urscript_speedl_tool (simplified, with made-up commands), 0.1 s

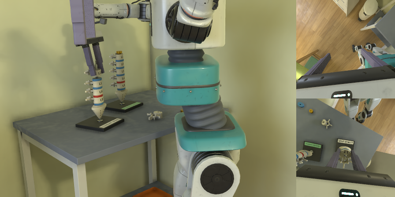R -223 295 1579, 18 98 -11, -51 0 -86, 44. L -140 77 853, 0 100 0, 0 0 100, 128. Base. Camera 1287, -1 26 97, 100 4 0

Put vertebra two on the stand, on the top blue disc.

right: speedl(in_tool([-0.006, 0.000, 0.030, 0.00, 0.00, 0.00]), a=5)
right: rq_move(188)
left: speedl(in_tool([0.000, 0.000, 0.000, 0.00, 0.00, 0.00]), a=5)
left: rq_move(0)
set_base([0.000, 0.000, 0.00])
